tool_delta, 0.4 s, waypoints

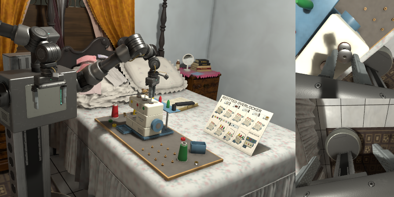R -379 410 1137, 0 100 0, -69 0 -72, 110. L 61 541 1760, 0 100 0, -43 -1 -90, 30. Base. Camera 1529, 2 30 95, 100 -7 0

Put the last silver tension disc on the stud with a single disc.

R500500500 L500500533500500500470
